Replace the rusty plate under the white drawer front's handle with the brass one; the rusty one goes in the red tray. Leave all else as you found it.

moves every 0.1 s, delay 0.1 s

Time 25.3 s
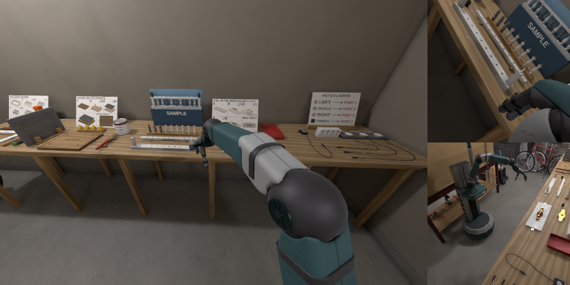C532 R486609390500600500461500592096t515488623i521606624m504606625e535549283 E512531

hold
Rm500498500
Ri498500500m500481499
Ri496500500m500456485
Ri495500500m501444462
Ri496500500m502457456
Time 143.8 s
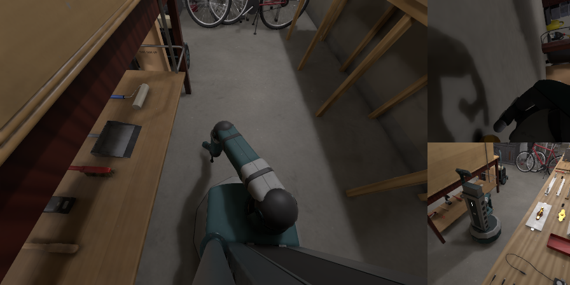C560 R492762392527584548414499551024t515520624i515574625m506544574e512630336 E503560

R500502499t500508499i500493499m500500498
Rt500505500i500496500m500500501
Ri500497500m500500501
Rt500502501i500498501
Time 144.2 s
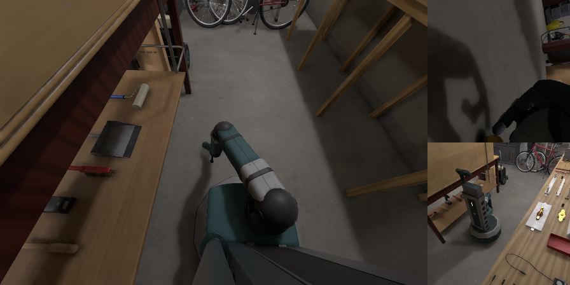C560 R492763391527584548414499551016t515526624i516570625m506544574e512631336 E503560

Rt500503500i500497500
Rt500504500i500496500
Rt500505500i500495500
hold
Rt500502499i500498499
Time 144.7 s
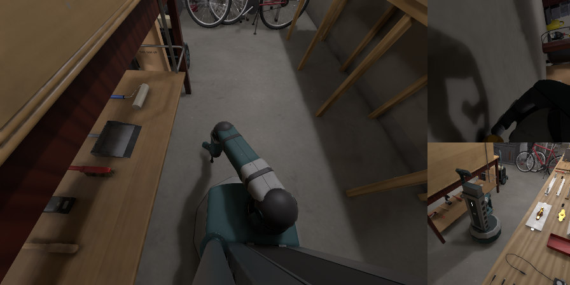C560 R492763391527584548414499551012t515529625i516567626m506544574e512631336 E503560

Rt501508498i501493498m500500497
Rt501513496i501488496
Rt501514496i501487496m500500497
Rt501514496i502486496m500500497
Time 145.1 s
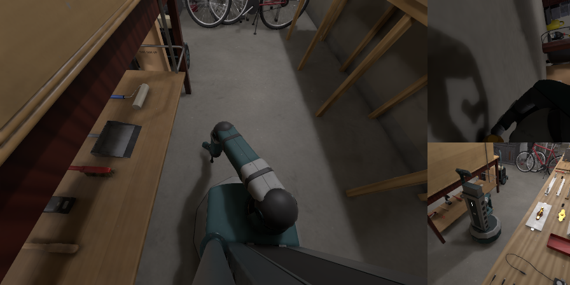C560 R492763391527584548414499551010t515530624i515566625m506544572e512631336 E503560

Rm500500497
Rm500500497
Rm500500497
R500499500
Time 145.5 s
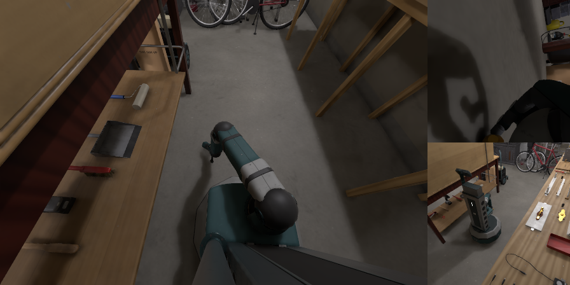C560 R492763391527584548414499551010t515530624i516565625m506544569e512631336 E503560

R500494500m500500497
R500489500
R500486500m500500497
R500485500
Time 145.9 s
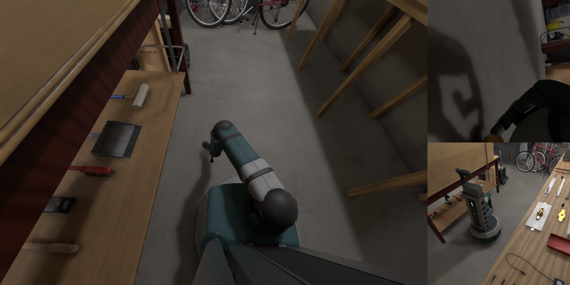C560 R492760391527584548414499551010t515530624i516565625m506544566e512627337 E503560

R500486500
R500488501m500501498
R500493500
hold
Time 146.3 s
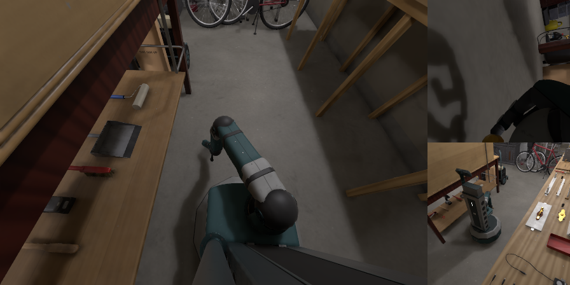C560 R492754391527584548414498551010t515530624i516565625m506544563e512622337 E503560

hold
hold
R500499500
R500496500e500497500
R500492500e500493500
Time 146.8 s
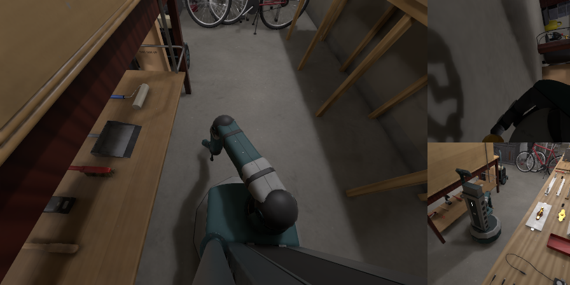C560 R492754391527584548414499551010t515530624i516565625m506545562e512622337 E503560

R500489500e500490500
R500486500e500487500
R500482500e500483500
R500479500e500480500
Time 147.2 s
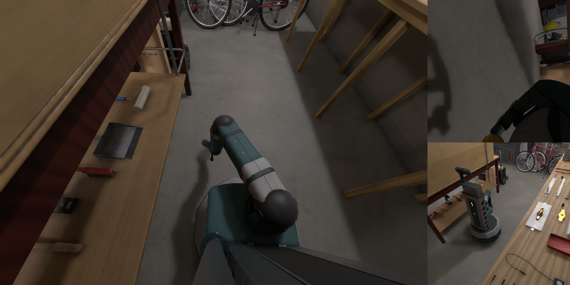C560 R492754391527584548414499551010t515530624i516565625m506545562e512622337 E503560

R500477500e500477500
R500473500e500474500
R500470500e500471501
R500472500e500473500
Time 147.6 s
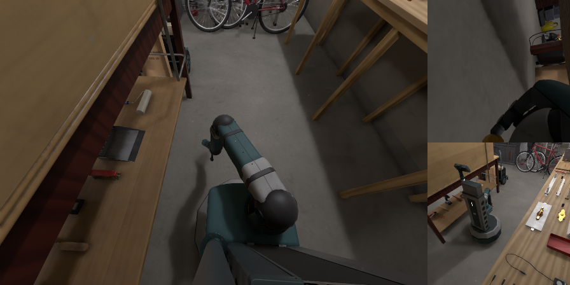C560 R492753391527584548414499551010t515530624i516565625m506545562e512620338 E503560

R500477500e500477500
R500479500e500480500
R500479500e500479500
R500480500e500480500
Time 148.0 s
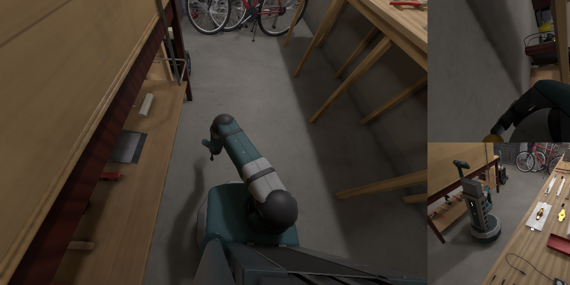C560 R492752391527584548414499551010t515530624i516565625m506545562e512620338 E503560

R500481500e500482500
R500479500e500480500
R500479500e500479500
R500480500e500481500
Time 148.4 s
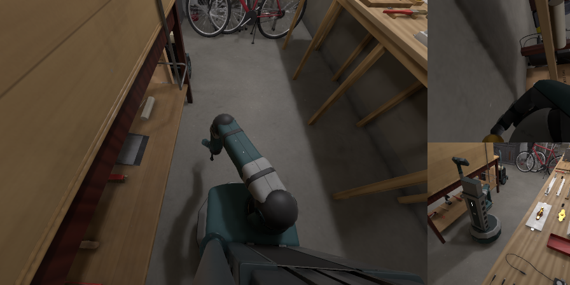C560 R492752391527584548414499551010t515530624i516565625m506545562e512620338 E503560

R500481500e500481500
R500480500e500481500
R500480500e500481500
R500478500e500479500
